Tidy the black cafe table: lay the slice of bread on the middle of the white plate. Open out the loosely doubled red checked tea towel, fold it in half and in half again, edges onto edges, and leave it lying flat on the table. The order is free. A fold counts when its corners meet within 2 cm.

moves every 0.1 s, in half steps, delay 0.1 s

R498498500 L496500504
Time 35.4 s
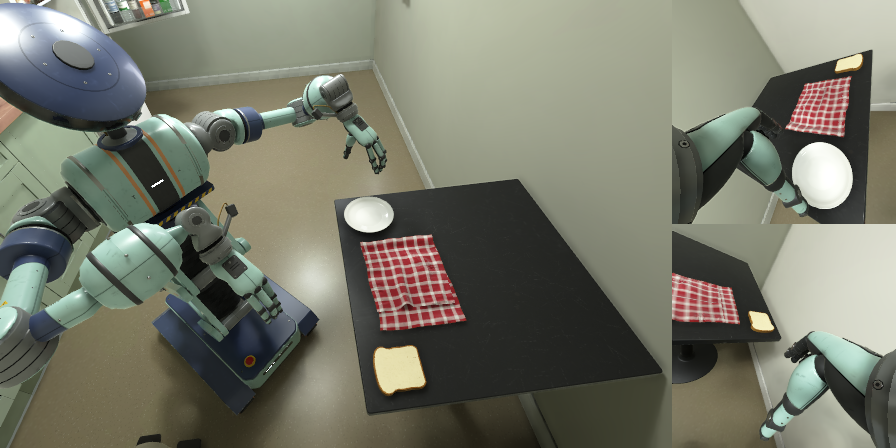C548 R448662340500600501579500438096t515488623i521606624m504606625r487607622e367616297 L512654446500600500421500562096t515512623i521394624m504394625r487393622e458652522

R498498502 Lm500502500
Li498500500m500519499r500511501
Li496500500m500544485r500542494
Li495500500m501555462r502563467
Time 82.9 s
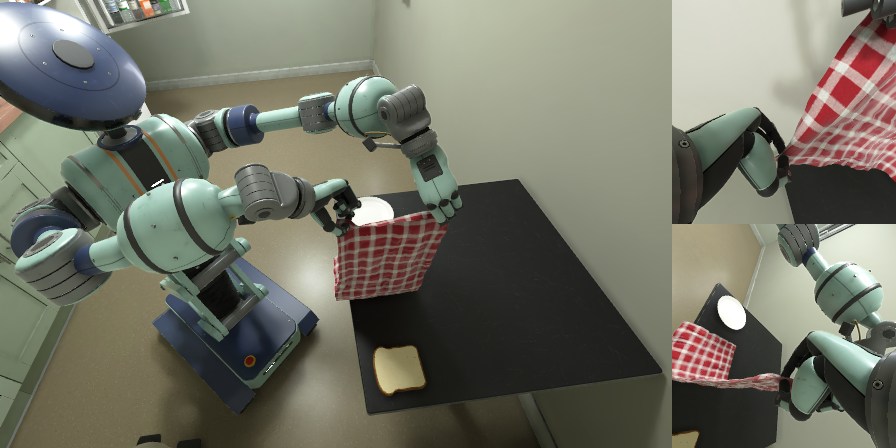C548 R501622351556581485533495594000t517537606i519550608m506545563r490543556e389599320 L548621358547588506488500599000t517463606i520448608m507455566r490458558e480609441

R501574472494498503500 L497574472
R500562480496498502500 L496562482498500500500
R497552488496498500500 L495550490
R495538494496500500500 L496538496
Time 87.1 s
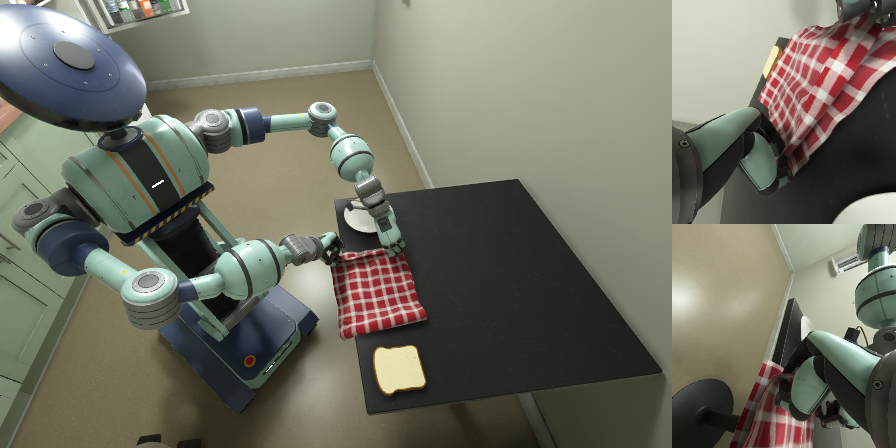C548 R491705395553585493513500599000t517537606i519550608m506545563r490543556e401636328 L538705402547588506488500599000t517463606i520448608m507455566r490458558e477645496

R495512511e501538510 L495514511
R494504505e501526506 L496504504500500500500
Re500518504
L496498500
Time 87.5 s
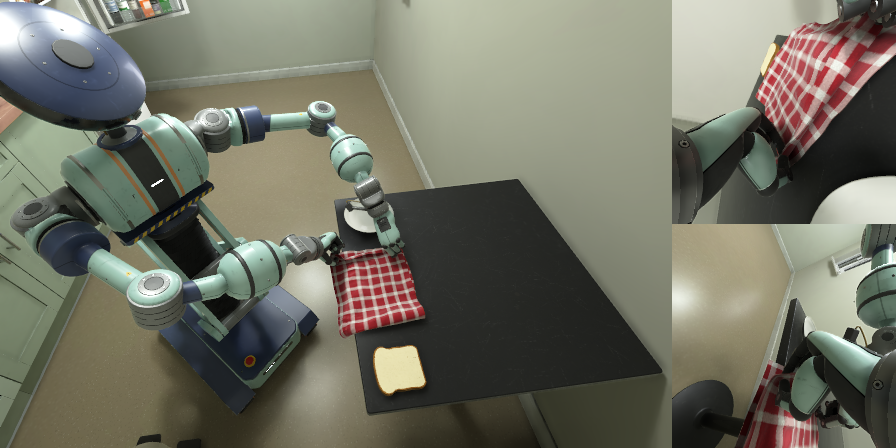C548 R491707396553585493513500599000t517537606i519550608m506545563r490543556e402640329 L538707404547588506487500599000t517463606i520448608m507455566r490458558e476645498

hold
hold
L496498500
R496496502
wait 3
Rt501506497i501495496m500500501r500500501 Lt501498499i500502499m500501501r500500501
Rt501498500i500505498m500500502r500499504 Lt500504501i498494500m500501504r500501504
Rt500491501i498516500m500499506r500499505 Lt500510501i498485500m499501507r500501506
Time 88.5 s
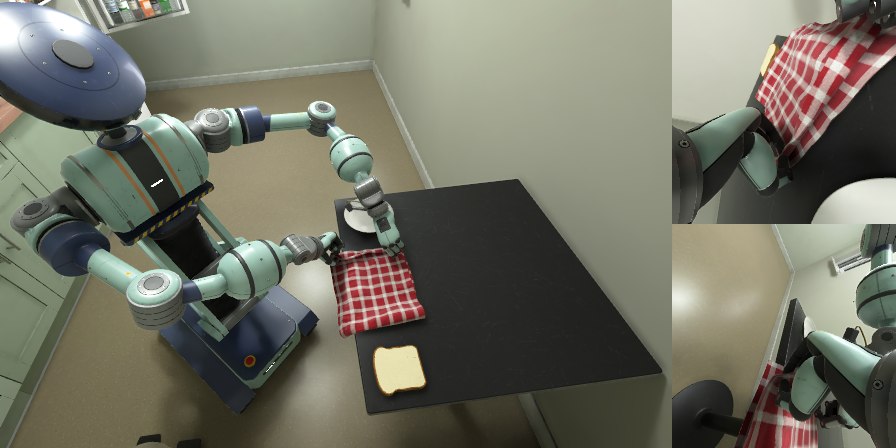C548 R491707396553585493513500599000t517537606i519550608m506545563r490543556e402640329 L538707404547588506487500599000t517463606i519448608m507456566r490458559e476645498

Rt500488501i498517500m500499510r500497507 Lt500511500i498483500m500501505r500501506
Ri498515501r500498507 Lt500509501m500501503
Rt500494501i499507500m500500506 Lt500505501m500500502
Rt500497499m500500502 Lt500503500
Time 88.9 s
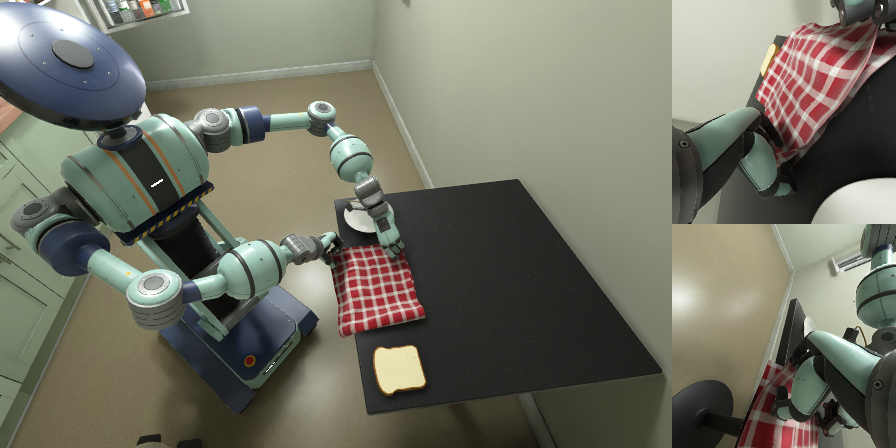C548 R491707396553585493513500599016t517526607i517569608m506544573r490540565e402640329 L538707404547588506487500599015t517474607i517431608m507457573r490460566e476645498

hold
Lm500499501
hold
hold
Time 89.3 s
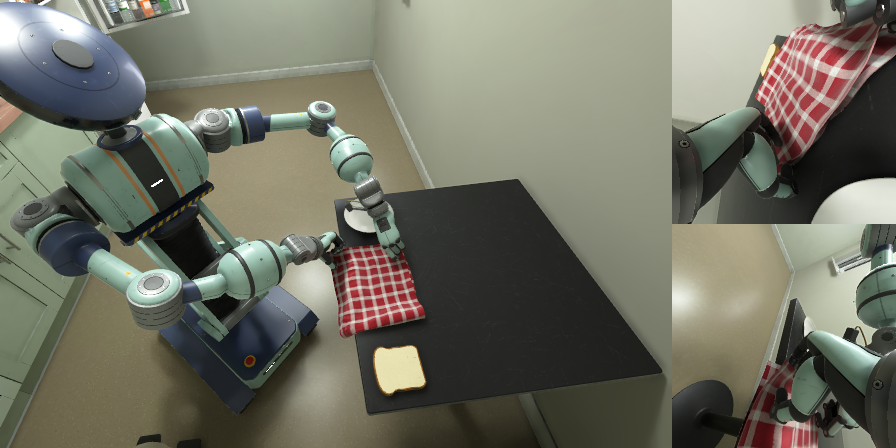C548 R491707396553585493513500599018t517524606i517570608m506544574r490540566e402640329 L538707404547588506487500599018t517476607i517430608m506456574r490460566e476645498

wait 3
R492486501498504500500e498516498 L494488505
R486468501500506502500e493506491 L491466513500496502500
R479446490502512502500t499496500i499504500e488484477 L482440518499492506500t499503500i499497500
R471426471502522502500t498493501i499507500e476460460 L466418518495486509500t498506500i499493500
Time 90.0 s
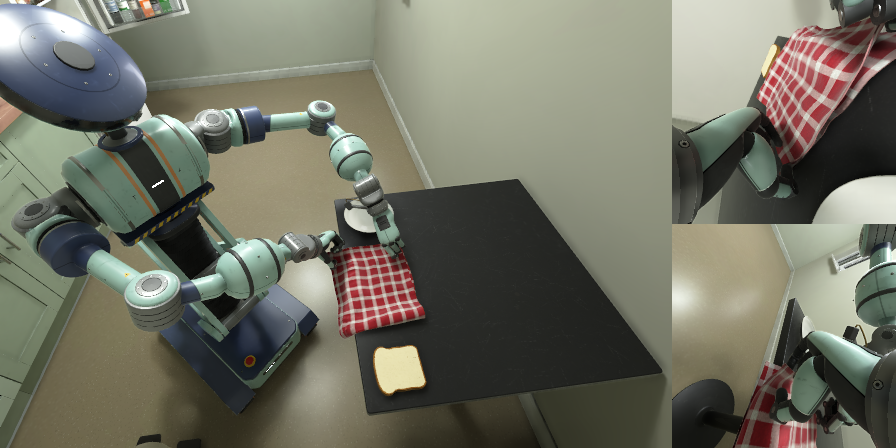C548 R490705396552585492515500599018t517524606i517570608m506544574r490540566e401639328 L537705405546589507486500599018t517476607i517430608m506456574r490460566e476644499

R465428449504528504500t498490504i498509503e468458449 L451416511493480511500t498509502i498490502
R465432433509532505500t499491506i499509507e458458446 L444420506491476511500t499511507i499490506
R472444423511534507500 L442436502491476513500i499493507
R479458420511534507500 L444454500489476513500
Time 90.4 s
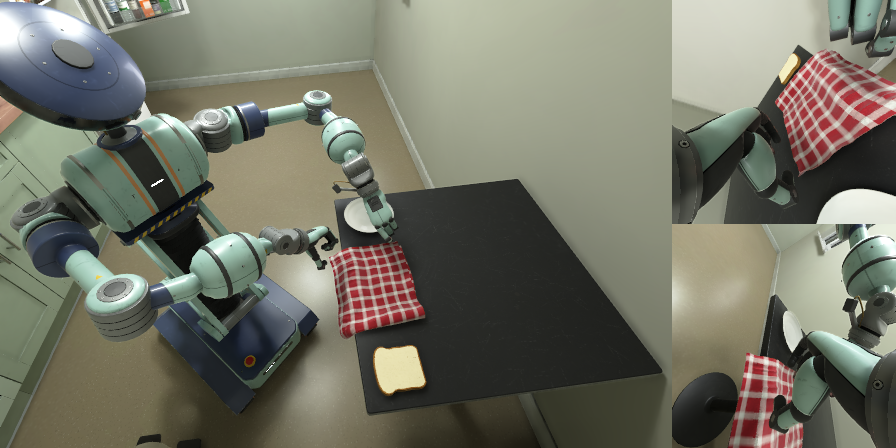C548 R484690385548587486534497594033t515514610i515580611m506544574r490540566e394627318 L528687407539592507473504596032t515485610i515420611m506456574r490460566e473639505

R488468421511534505500t500498502i500501501 L449468497487480511500t499501502
R494482422511534505500t500499502 L449486495487482509500t500500501
R498488422511534505500 L453498497487484509500
R502492421510534503500 L453504497485486510500e502502496
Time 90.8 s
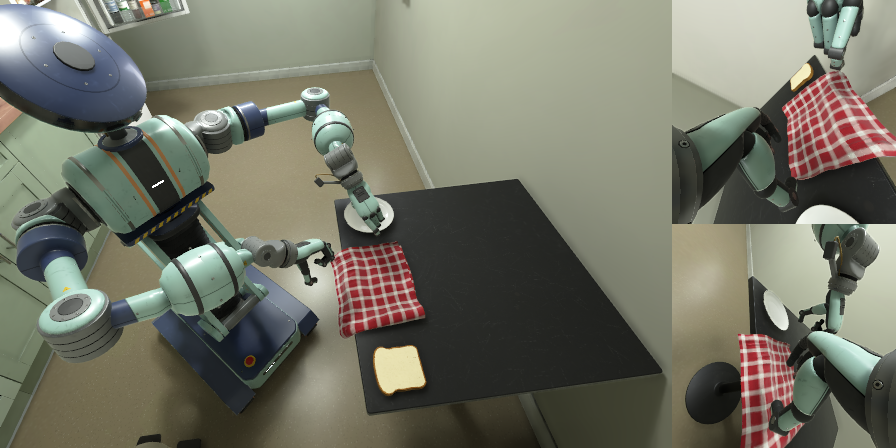C548 R482683367540590482557491582038t515510613i515583615m506544574r490540566e385623308 L516681406530595504458509590038t515490614i515417615m506456574r490460566e472638508

R502494423510532503500 L455506497485486508500
R502494425510532503500 L455506497485486508500
R501496432508530501500 L459506496487488507500
R502494441508526501500 L465504496488490505500
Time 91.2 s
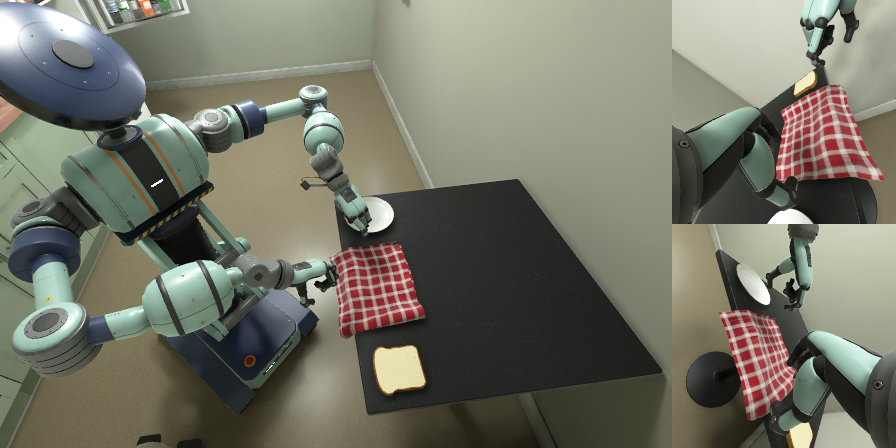C548 R483682350533592480575487565038t515510614i515583615m506544574r490540566e378624303 L507682405524597496448516584038t515490614i515417615m506456574r490460566e470637511

R501496452506520501500e496506496 L470504497490492503500
R500496464506516499500e498506498 L476502501492494503500
R499496476504510498500 L484500502494496503500
hold
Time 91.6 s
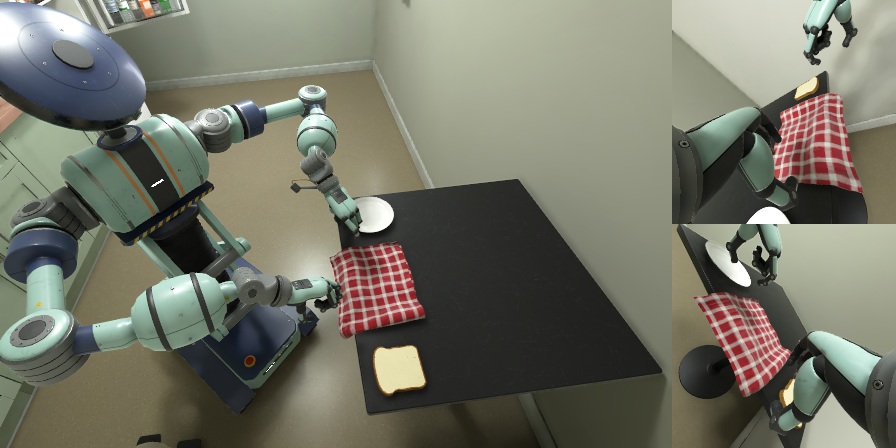C548 R484681339529594480585484551038t515510614i515583615m506544574r490540566e375624300 L501683404521597491442520579038t515490614i515417615m506456574r490460566e469638512

hold
hold
hold
hold
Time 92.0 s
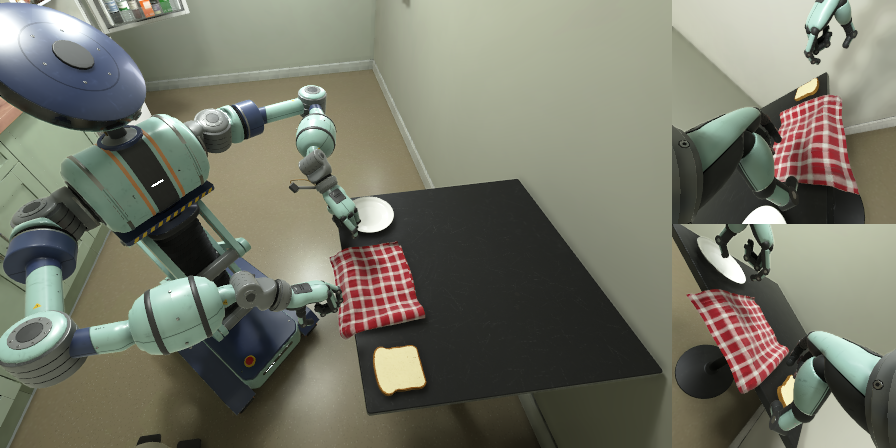C548 R484681337529594481585483550038t515510614i515583615m506544574r490540566e374625300 L500684404521597490441521578038t515490614i515417615m506456574r490460566e469638512

R494500505 L498500502
L500500502
hold
hold
hold
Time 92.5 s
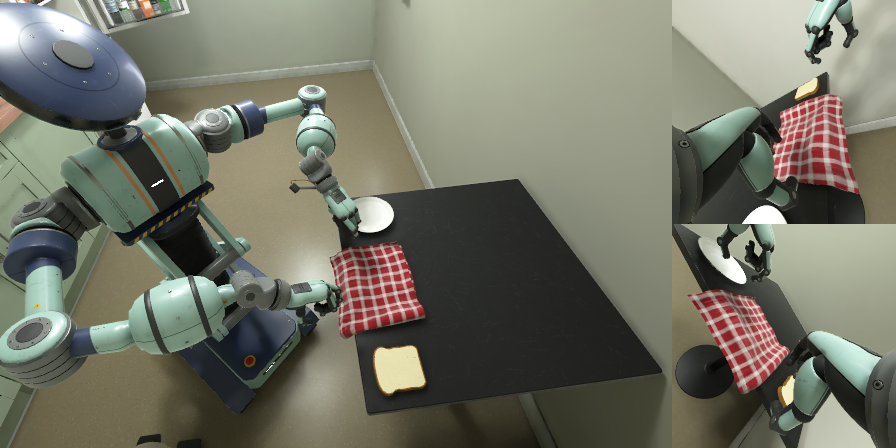C548 R483681337529594481585483550038t515510614i515583615m506544574r490540566e374625300 L500684404521597490441521578038t515490614i515417615m506456574r490460566e469638512

L512506499504506500500t500497495i500503495
L530514497508514501500t501493492i501507492
L548522495510524503500t501491493i501509493
L558526494512530503500t501490496i501509497
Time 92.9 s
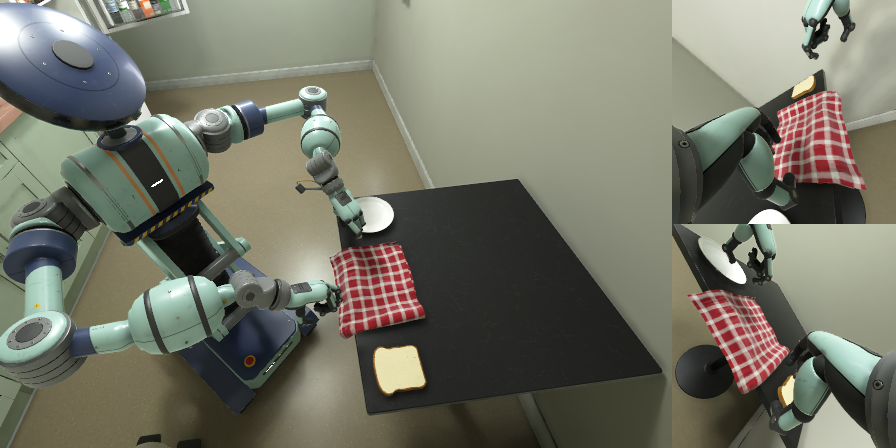C548 R483681337530594481585483550038t515510614i515583615m506544574r490540566e374625300 L505686403519598492447517583030t516485609i516422609m506456574r490460566e470638511

L564528493514532503500t500497499i500503499m500500499
L565528491514532501500t500501500i500501500m500501500
L565534491514532499500t500499500i500502500m500501500
L562540494514530499500
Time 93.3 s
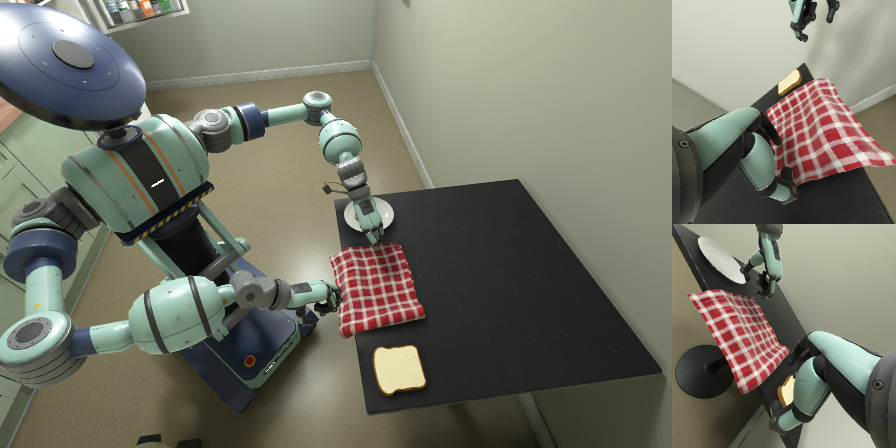C548 R483681337530594481585483550038t515510614i515583615m506544574r490540566e374625300 L519692402516599498468507594023t516480607i517427608m506457574r490460566e473640505

L552546495510526499500t500497500
L542550496508522497500t500498499i500503499m500499499
L528546499504514498500t501500500i500501500m500499500
L516538500502508500500t500499500i500501500e512518461
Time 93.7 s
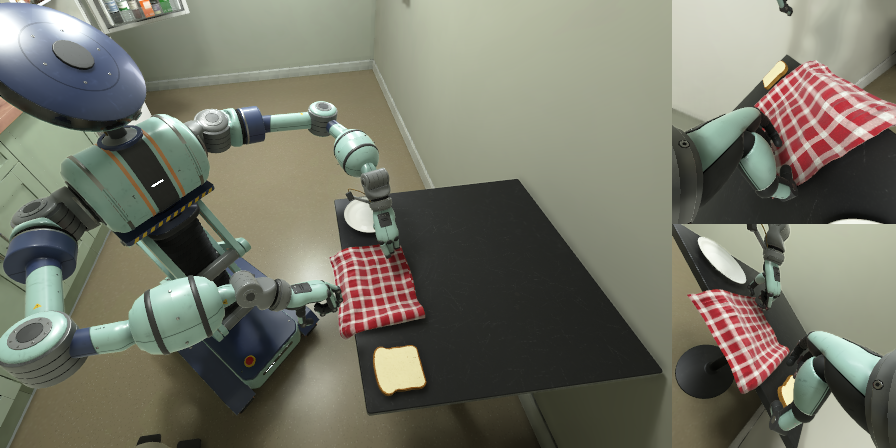C548 R483681337530594481585483550038t515510614i515583615m506544574r490540566e374625300 L530703400517599502485500599018t516477606i517431607m506457574r490459566e478644495

L506520501500504500500i500499500
L502504502500502498500t500499500i500499500
hold
hold
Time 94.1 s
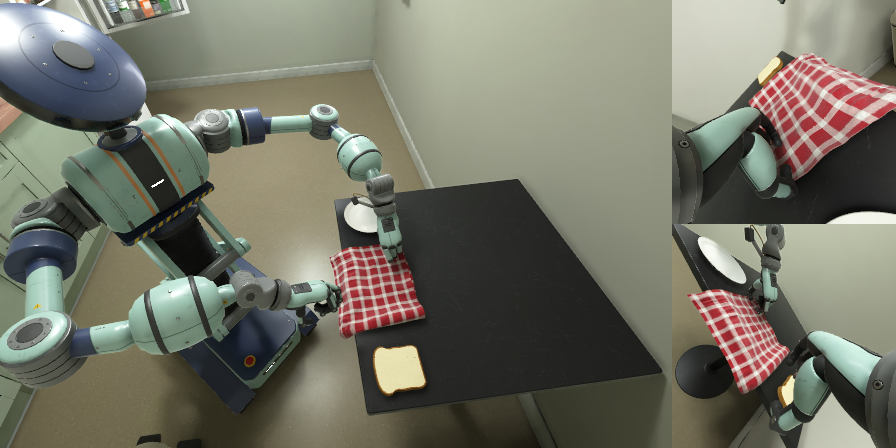C548 R483681337530594481585483550038t515510614i515583615m506544574r490540566e374625300 L532707401517598502488500599018t517476606i517430607m506456574r490460566e478645493

hold
hold
L496498500
hold
L496496500
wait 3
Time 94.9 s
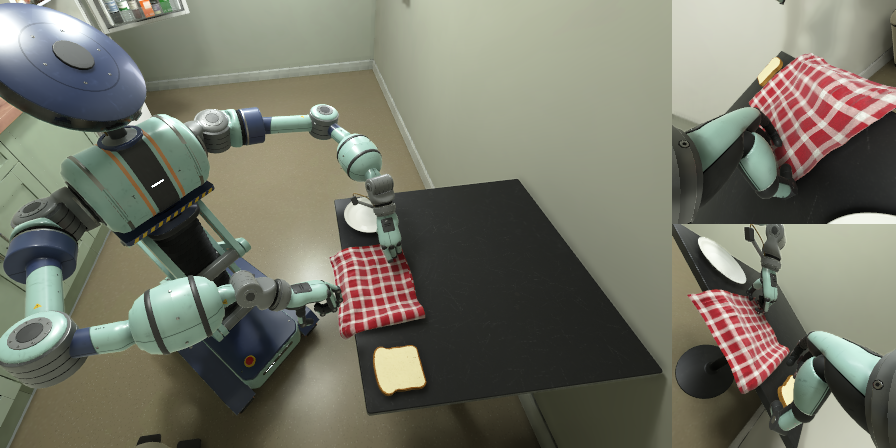C548 R483681337530594481585483550038t515510614i515583615m506544574r490540566e374625300 L532706400517598502488500599018t517476606i517430607m506456574r490460566e478645493

L496500502
L496504502
L496508502
L498508500
L498508500
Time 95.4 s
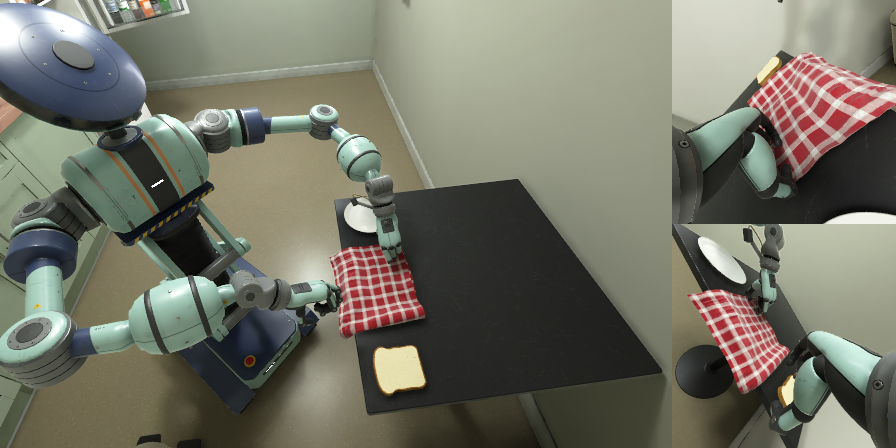C548 R483681337530594481585483550038t515510614i515583615m506544574r490540566e374625300 L532708401517598502488500599018t517476606i517430607m506456574r490460566e478646493

L498508500
L496508502
L496506502
L496498500
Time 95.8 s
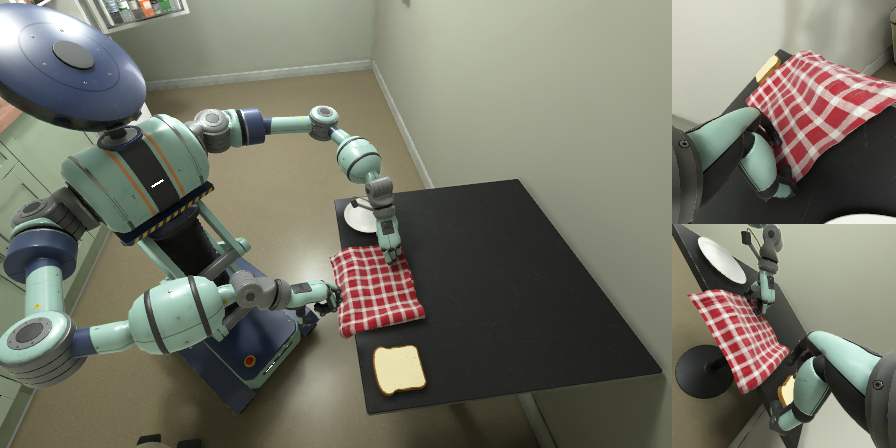C548 R483681337530594481585483550038t515510614i515583615m506544574r490540566e374625300 L532709400518598502488500599018t516476606i517430607m506456574r490460566e478646492

hold
L498498502t501501501
hold
hold
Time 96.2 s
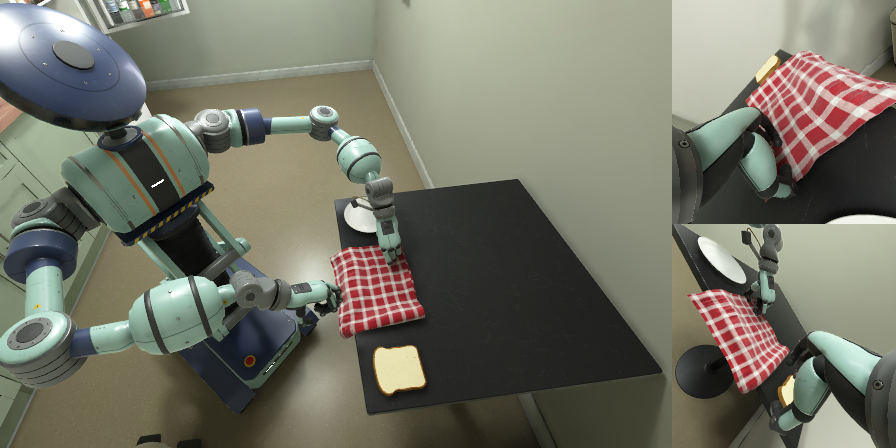C548 R483681337529594481585483550038t515510614i515583615m506544574r490540566e374625300 L532709400517598502488500599018t517476606i517430607m506456574r490460566e478646492

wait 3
Lt500498500i500501500
L498500502t500495500i500505501
L498502502
Li500505500
Li501505500
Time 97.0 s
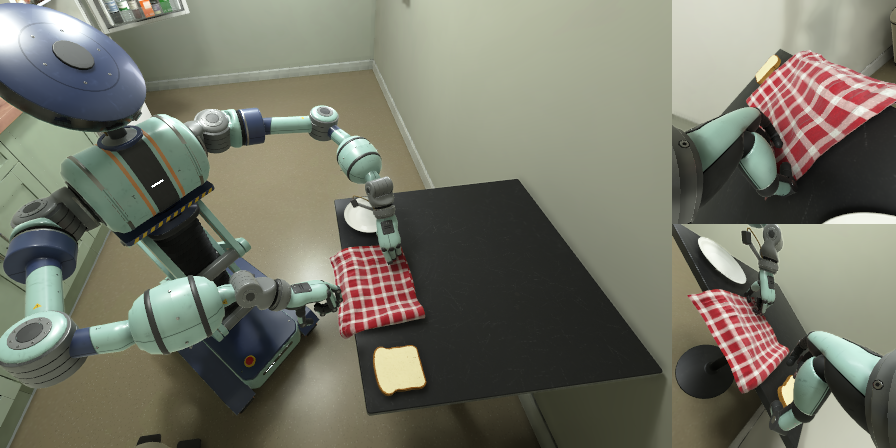C548 R483681337530594481585483550038t515510614i515583615m506544574r490540566e374625300 L532709400518598502488500599013t517473607i517433608m506456574r490460566e478646493

L498504502t501498500i501505500
Lt501497500i501505500
Lt500496500i500505500
Lt500496500i500505500
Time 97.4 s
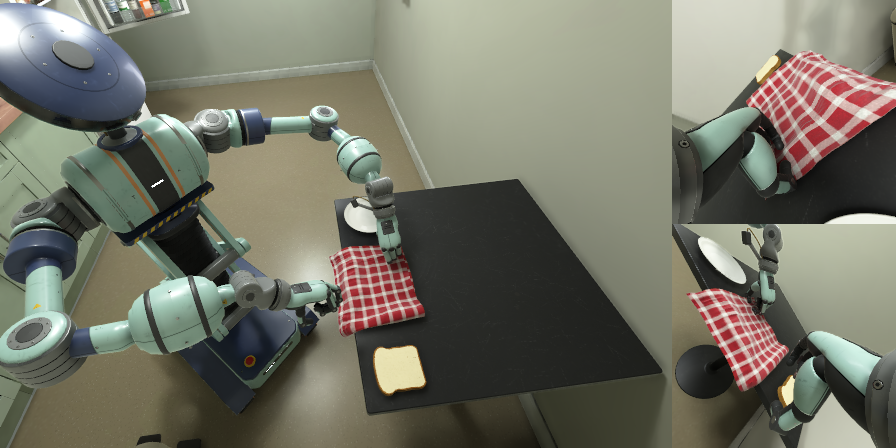C548 R483681337530594481585483550038t515510614i515583615m506544574r490540566e374625300 L532709400518598502488500599009t518471607i518438608m506456574r490460566e478646492

Lt500496500i500501500
hold
Lt500496500
L496502502
Lt500497500
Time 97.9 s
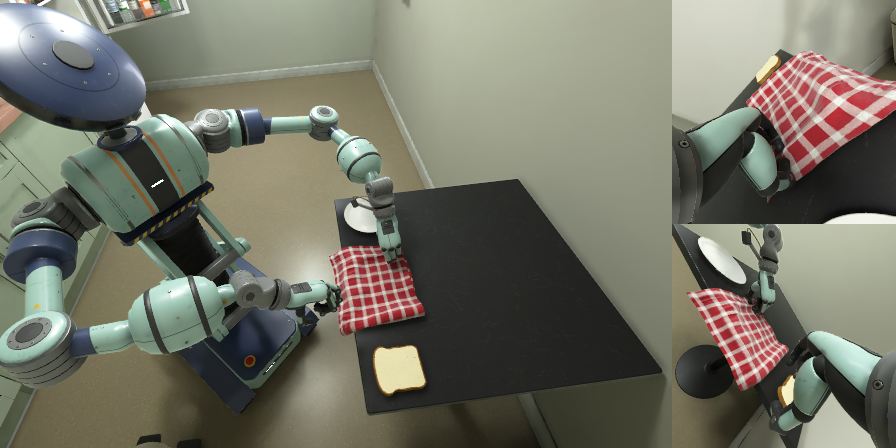C548 R483681337530594481585483550038t515510614i515583615m506544574r490540566e374625300 L532709400518598502488500599004t517466607i518439608m506456574r490460566e478646492

L498504502t500497500
hold
Lt500497500
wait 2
Lt500498499
L496502502
Lt500498500
L498502502
hold
L498504502t500501499i500502499
Lt501498497i501505498m500500498r500500499
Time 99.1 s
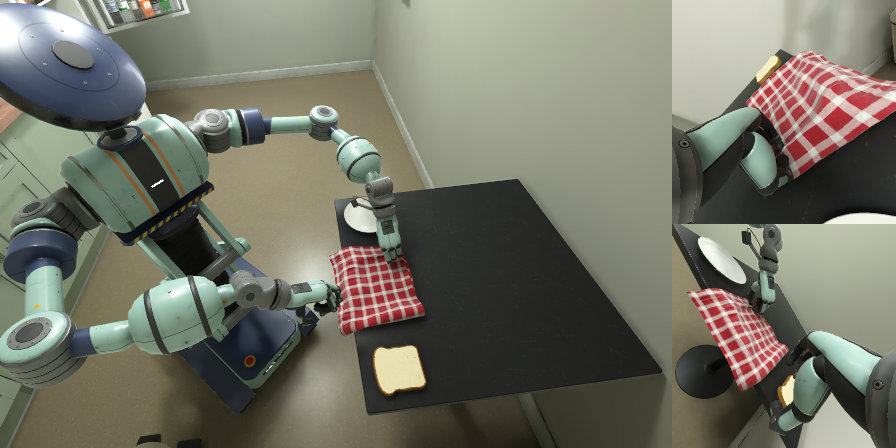C548 R483681337530594481585483550038t515510614i515583615m506544574r490540566e374625300 L532709400518598502488500599000t517462607i518439608m506456574r490460566e478646493

Lt501496497i501507498m500500497r500500497
Li501506498m500500497
Lm500500497r500500497
Lt500497499m500500497r500500497
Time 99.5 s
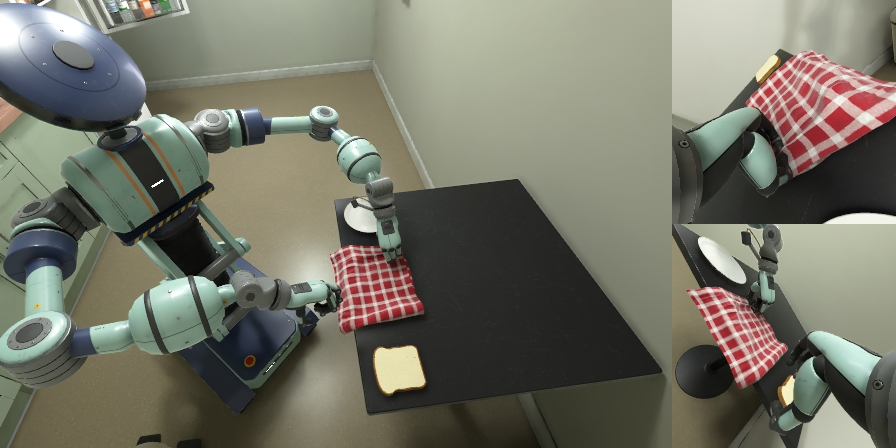C548 R483681337530594481585483550038t515510614i515583615m506544574r490540566e374625300 L532709400518598502488500599000t518460604i519444606m506456571r490459563e478647492

Lm500500497
Lt500497499i500503499m500500497r500500497
L498502502m500500497
Lt501497499m500500497r500499497
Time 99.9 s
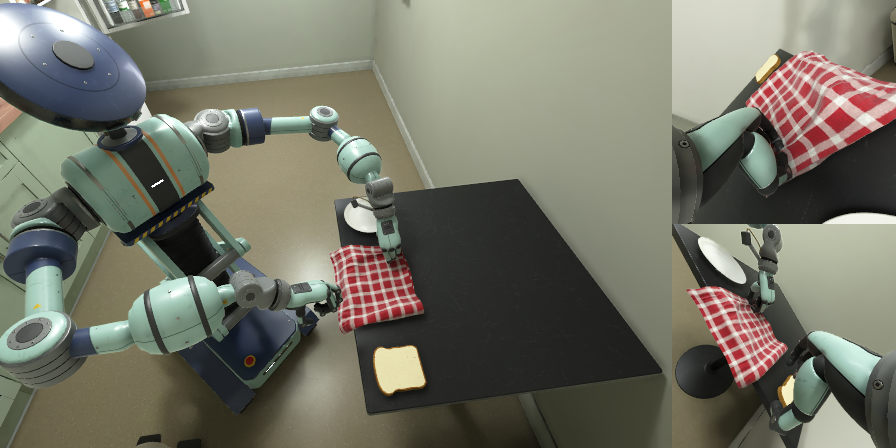C548 R483681337530594481585483550038t515510614i515583615m506544574r490540566e374625300 L532710400518598502488500599000t518460604i519444606m507456567r490459559e478647492

Lm500500497
Lm500500497r500499498
Lm500499498r500499499
hold
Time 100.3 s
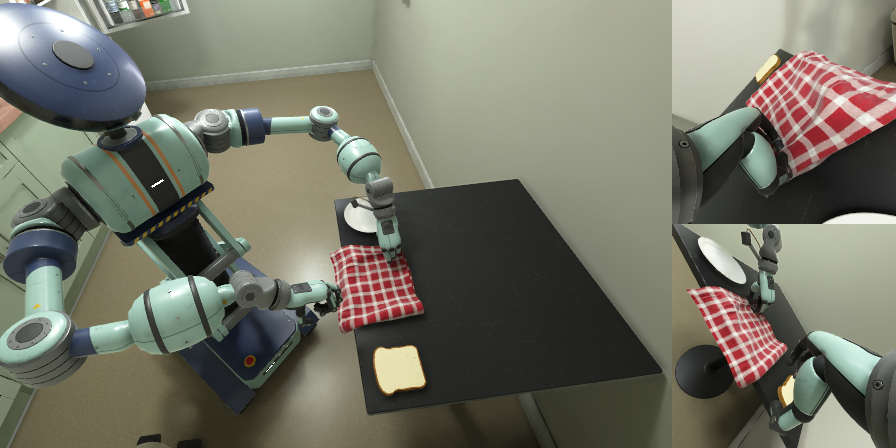C548 R483681337530594481585483550038t515510614i515583615m506544574r490540566e374625300 L532710400518598502488500599000t518459604i519444606m507456563r490458557e478647492

Lr499499499
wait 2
L502488500
L506480497
L516482496t500496499i500504499
L520490500i501504499
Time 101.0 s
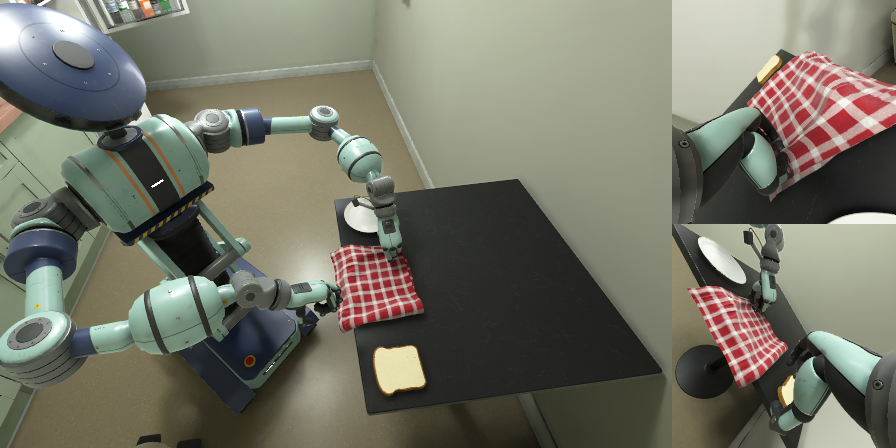C548 R483681337529594481585483550038t515510614i515583615m506544574r490540566e374625300 L533708400517598502488500599000t518459605i519444606m507455563r489457556e479646492

L514494501
Li501505498
Lt501495498
hold
